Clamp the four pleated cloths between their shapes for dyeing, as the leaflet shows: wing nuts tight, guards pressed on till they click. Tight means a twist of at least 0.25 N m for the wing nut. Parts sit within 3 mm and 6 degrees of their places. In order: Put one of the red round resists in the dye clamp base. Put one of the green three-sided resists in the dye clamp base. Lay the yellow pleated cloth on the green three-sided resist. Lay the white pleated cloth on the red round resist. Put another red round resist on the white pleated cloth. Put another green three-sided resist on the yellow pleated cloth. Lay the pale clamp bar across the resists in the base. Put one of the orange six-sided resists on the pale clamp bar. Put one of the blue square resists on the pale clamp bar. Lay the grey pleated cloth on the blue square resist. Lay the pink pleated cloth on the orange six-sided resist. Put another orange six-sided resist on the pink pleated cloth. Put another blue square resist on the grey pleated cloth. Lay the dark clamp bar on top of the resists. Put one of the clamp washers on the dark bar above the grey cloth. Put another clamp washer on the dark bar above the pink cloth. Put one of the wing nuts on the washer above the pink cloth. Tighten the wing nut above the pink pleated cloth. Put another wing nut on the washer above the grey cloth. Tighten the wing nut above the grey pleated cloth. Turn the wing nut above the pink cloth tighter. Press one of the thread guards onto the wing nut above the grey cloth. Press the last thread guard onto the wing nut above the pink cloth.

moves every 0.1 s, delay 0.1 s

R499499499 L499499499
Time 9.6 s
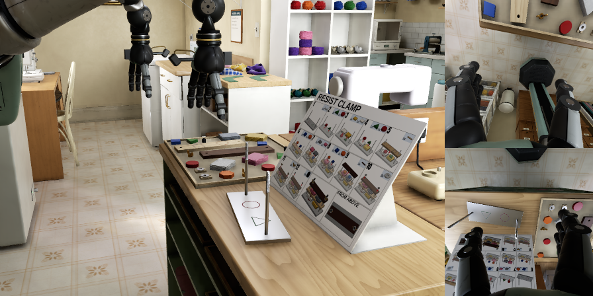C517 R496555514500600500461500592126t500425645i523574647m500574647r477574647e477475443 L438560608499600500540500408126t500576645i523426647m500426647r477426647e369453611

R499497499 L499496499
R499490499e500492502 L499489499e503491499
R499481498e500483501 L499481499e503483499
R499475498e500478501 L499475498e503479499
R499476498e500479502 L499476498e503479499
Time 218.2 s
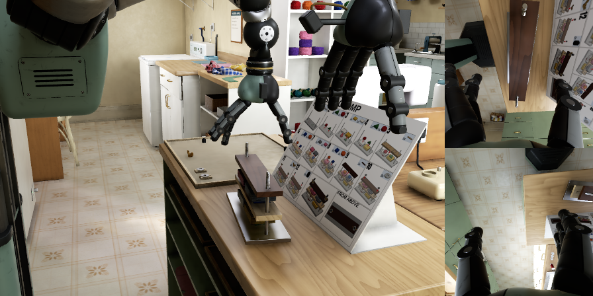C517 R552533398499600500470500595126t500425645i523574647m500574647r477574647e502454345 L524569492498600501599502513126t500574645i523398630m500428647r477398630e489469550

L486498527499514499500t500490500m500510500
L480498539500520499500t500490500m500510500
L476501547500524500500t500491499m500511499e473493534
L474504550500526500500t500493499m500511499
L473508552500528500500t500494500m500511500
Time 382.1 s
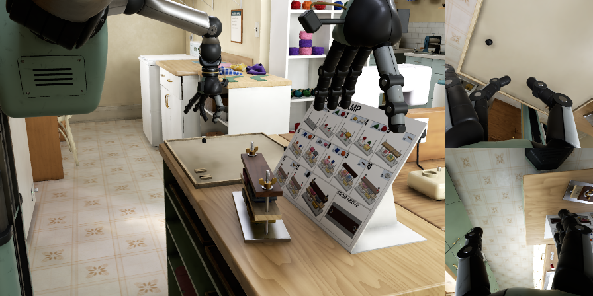C517 R552533398499600500470500595126t500425645i523574647m500574647r477574647e502454345 L491589634498600500577501437028t500523645i523397629m500478647r477398629e433489598

L485520548501483500500
L488526536501487500500
L494527521501493500500
L498521509501497500500
L499514502
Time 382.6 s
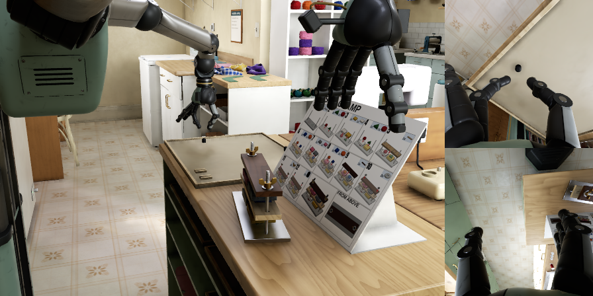C517 R552533399499600500470500595126t500425645i523574647m500574647r477574647e502454345 L487603651498600500588502453028t500523645i523397629m500478647r477398629e446501595

L499506499
hold
hold
hold
L499499498
hold
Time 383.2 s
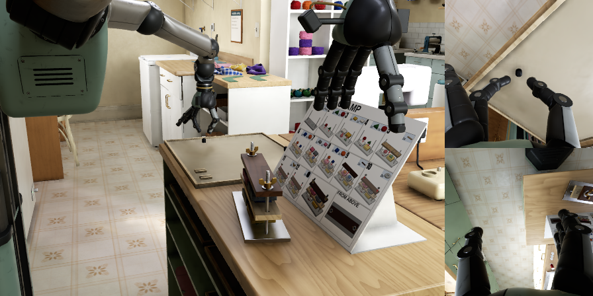C517 R552533398499600500470500595126t500425645i523574647m500574647r477574647e502454345 L487604651498600500588502453028t500523645i523397629m500478647r477398629e446502595

L499502498
L498507497
L498513496
L499516498
L499515498
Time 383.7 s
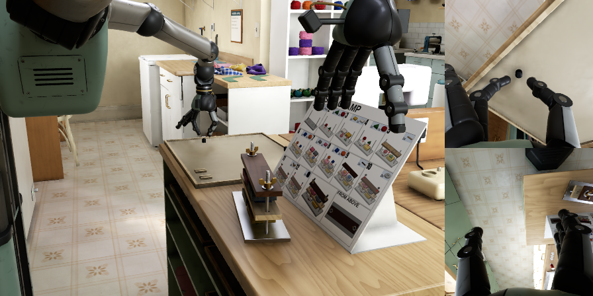C517 R552533398499600500470500595126t500425645i523574647m500574647r477574647e502454345 L487609650498600500588502453028t500523645i523397629m500478647r477398629e447506594

L499511499501499501500
L499505499
L499500498500500500500
hold
Lt500501501
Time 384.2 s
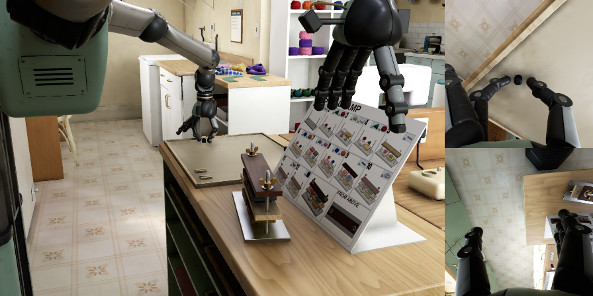C517 R552533398499600500470500595126t500425645i523574647m500574647r477574647e502454345 L487613650497600501589503454027t500523644i523397629m500478647r477398629e448508593

hold
Lt500498501m500504500
L499500499t500495500m500506500
hold
Lt500494500m500506500
Lt500495500m500506500
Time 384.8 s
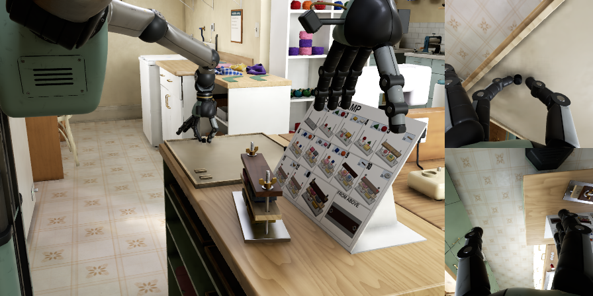C517 R552533398499600500470500595126t500425645i523574647m500574647r477574647e502454345 L487613650498600500589502454018t500520645i523397629m500484647r477398629e449508593

Lt500495500m500506500
Lt500495500
Lt500499499m500502499
Lt500496498i500501501m500507497r500501501
Lt500493497i500504504m500512495r500505504
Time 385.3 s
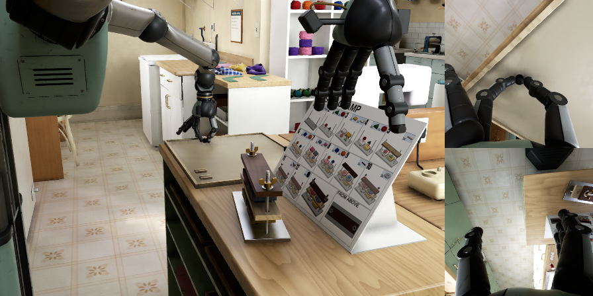C517 R552533398499600500470500595126t500425645i523574647m500574647r477574647e502454345 L487613650498600500589502454012t500517645i523397629m500487647r477398629e448508593

Lt500491497i500508506m500514494r500506505
Li500508506m500513495r500506505
Li500506505r500506505
Li500507505r500506505
Lr500507505
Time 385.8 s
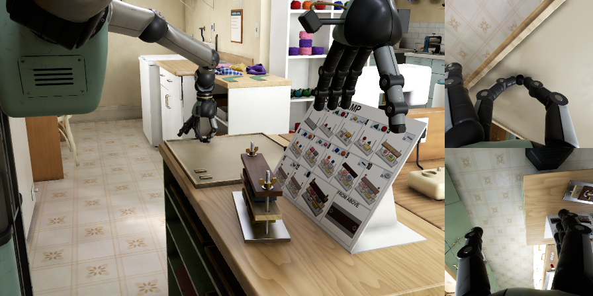C517 R552533398499600500470500595126t500425645i523574647m500574647r477574647e502454345 L487613650497600500589502454010t500516645i523406636m500489646r477406636e448508593

Li500507504r500507504
Li500507504r500507504
L498496499i500507504r500507504
L498489499i500507504r500507504
L500476496r500507504
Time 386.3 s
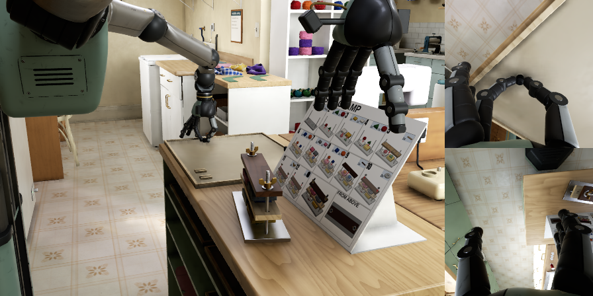C517 R552533399499600500470500595126t500425645i523574647m500574647r477574647e502454345 L486610650497600501589503454010t500516645i523418643m500489647r477417643e448507594

L501462492
L503456481500499500500
L506458466500497500500
L509466453500496500500
L511475444500495500500
